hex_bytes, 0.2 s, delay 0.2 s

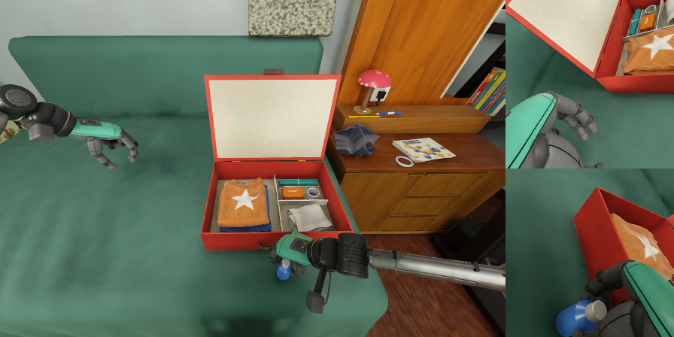R 88 551 210, 0 100 1, -78 -1 62, 30, tips 15 25 124, 24 70 125, 6 69 125, -10 41 57, -22 42 52. L -360 353 411, 0 100 1, -73 1 -69, 34, tips 15 -23 125, 24 -71 125, 7 -72 126, -10 -40 66, -22 -39 59. Base. Head 0 27. Camera 622, 0 68 73, 100 0 0

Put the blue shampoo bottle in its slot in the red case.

8008006EF8078097FFD9C7FF82F7F27FB7E77F98017EA7F67FF8107FC800800800800800800800800800A62800800800800800800800800800800800800800800800800800800800800
